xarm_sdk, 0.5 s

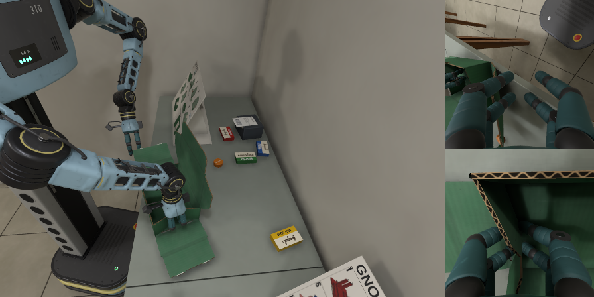R 485 -112 815, 1 -1 -100, -59 80 -2, 0, tips 19 -10 129, 19 5 128, -19 8 128, -19 -8 128. L 227 140 862, 29 -49 -82, -45 69 -57, 29, tips 19 30 134, 19 -16 131, -19 -14 131, -19 15 131. Base. Camera 662 -506 1524, -7 75 -66, 98 17 8
right.set_servo_cartesian([484.6, -111.9, 815.1, -179.1, -0.2, -143.6])
right.set_gripper_position(0)
right.move_thumb(18.6, -10.4, 128.5)
right.move_index(18.6, 5.0, 127.5)
right.move_middle(-18.6, 7.5, 128.0)
right.move_ring(-18.6, -7.8, 128.4)
left.set_servo_cartesian([226.7, 140.3, 861.8, -145.2, -1.1, -147.7])
left.set_gripper_position(224)
left.move_thumb(18.6, 29.7, 133.5)
left.move_index(18.6, -15.9, 131.2)
left.move_middle(-18.6, -13.6, 130.8)
left.move_ring(-18.6, 15.0, 131.1)
base.move(0.0, 0.0, 0.0)

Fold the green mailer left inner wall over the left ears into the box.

right.set_servo_cartesian([483.0, -111.0, 808.4, -179.5, -0.3, -143.5])
right.move_thumb(18.5, -6.9, 127.9)
right.move_index(18.6, 0.7, 125.8)
right.move_middle(-18.6, 1.5, 125.6)
right.move_ring(-18.6, -1.4, 126.0)
left.set_servo_cartesian([296.7, 113.4, 899.1, -144.9, -1.1, -145.3])
left.set_gripper_position(620)
left.move_thumb(18.6, 49.0, 131.2)
left.move_index(18.6, -48.3, 131.2)
left.move_middle(-18.6, -74.5, 121.9)
left.move_ring(-18.6, 48.5, 131.1)
base.move(0.0, 0.1, 0.0)
